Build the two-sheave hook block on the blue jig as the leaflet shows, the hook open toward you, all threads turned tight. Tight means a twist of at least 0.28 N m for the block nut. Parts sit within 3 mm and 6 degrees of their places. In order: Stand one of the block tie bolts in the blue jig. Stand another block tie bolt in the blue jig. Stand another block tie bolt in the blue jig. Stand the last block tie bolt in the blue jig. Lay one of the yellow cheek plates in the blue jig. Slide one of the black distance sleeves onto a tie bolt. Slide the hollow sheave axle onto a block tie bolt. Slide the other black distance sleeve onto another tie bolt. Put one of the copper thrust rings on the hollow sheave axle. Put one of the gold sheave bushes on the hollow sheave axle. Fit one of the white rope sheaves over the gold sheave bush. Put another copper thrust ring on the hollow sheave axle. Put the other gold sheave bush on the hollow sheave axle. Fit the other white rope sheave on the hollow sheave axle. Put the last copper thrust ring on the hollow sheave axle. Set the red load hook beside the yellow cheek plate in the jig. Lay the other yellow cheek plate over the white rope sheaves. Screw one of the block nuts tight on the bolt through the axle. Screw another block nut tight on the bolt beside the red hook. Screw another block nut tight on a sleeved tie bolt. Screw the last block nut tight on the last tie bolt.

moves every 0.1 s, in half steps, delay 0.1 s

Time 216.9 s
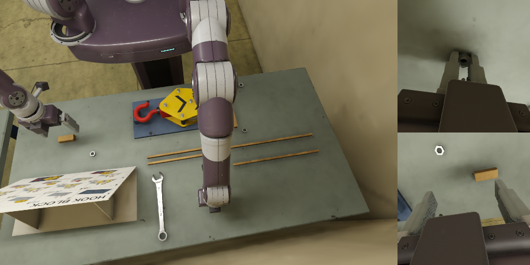C568 R381672318500600500401500484094e387547332 L511706268500600500400500491018e507594314

L495462525500468500500
L491468536503452501500
L489472546503436501500
L488472551501426502500
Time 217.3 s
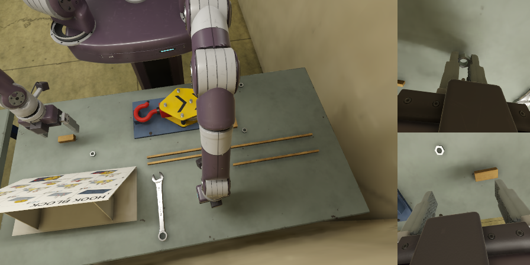C568 R381672318500600500401500484094e387547332 L509698273500600499407499464018e506583314

L485472555501422502500
L486470556501420502500
L486470556501420502500
L487472558503418501500
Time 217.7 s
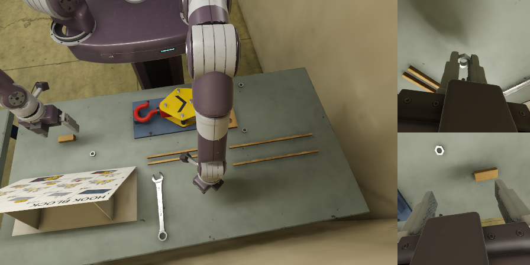C568 R381672318500600500401500484094e387547332 L507693283500600499436499423018e505574315

L487472558503418501500
L486472556501420502500
L486472556501420502500
L486470556501418502500
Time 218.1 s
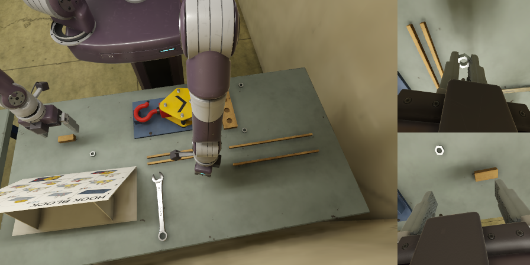C568 R381672318500600500401500484094e387547331 L503687295500600499490499400018e503564318

L486470556501418502500
L486472556503420501500
L490474555503424501500
L490476550501430502500
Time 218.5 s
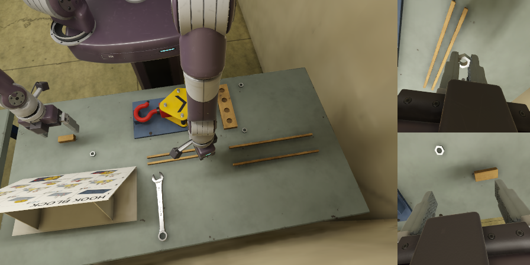C568 R381672318500600500401500484094e387547331 L500681308500600500554500416018e500554323

L490480543501442502500
L492484533501454502500
L495488525501466502500
L497492517500478500500
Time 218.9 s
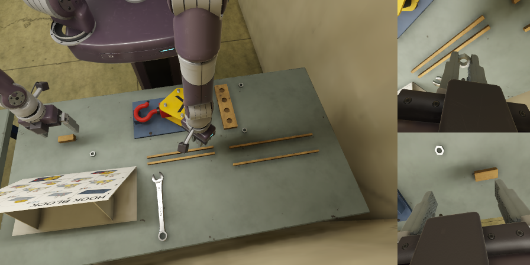C568 R381672318500600500401500484094e387547331 L498677315500600500581500441018e499550325

hold
hold
hold
L502498504
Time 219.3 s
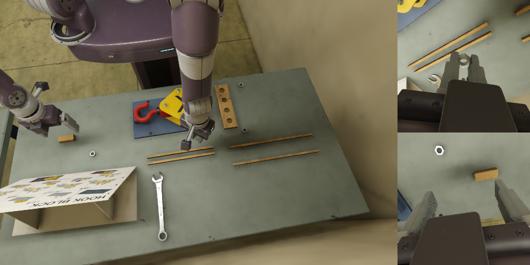C568 R381672318500600500401500484094e387547331 L498676317500600500586500450018e498550327

B499500500
B492500500
B478501500
B463501500
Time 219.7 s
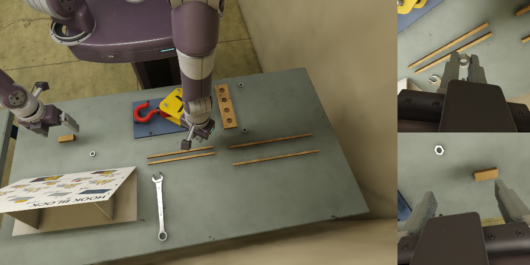C568 R381673319500600500401500484094e387547333 L498676317500600500586500449018e498549328

B451502500
B444502500
B441502500
B444502500
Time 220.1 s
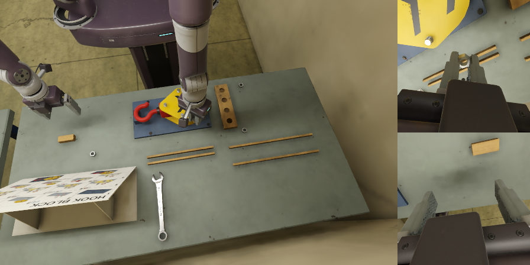C568 R378672339500600500401500484094e384546352 L495676337500600499586500449018e495549347

B453502500
B465501500
B481500500
hold
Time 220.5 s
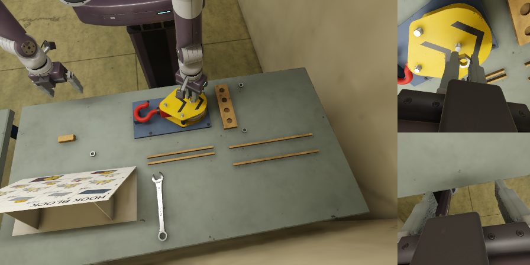C568 R376672359500600500401500484094e382547371 L492676358500600499586500449018e493549367

hold
hold
hold
hold
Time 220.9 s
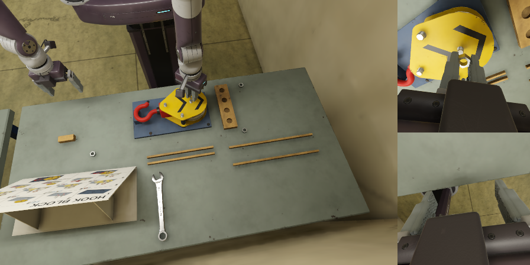C568 R376673359500600500401500484094e381547373 L492676357500600500586500449018e493549368

hold
hold
hold
hold
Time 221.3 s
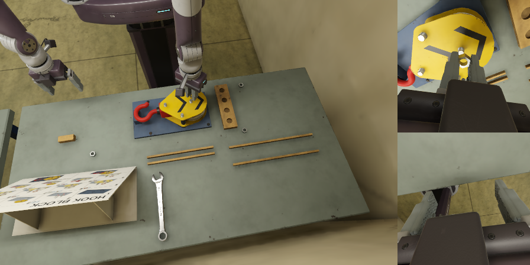C568 R375672360500600500401500484094e381547373 L492676358500600500586500449018e493549368

hold
L497508504
L496516504
L493520504
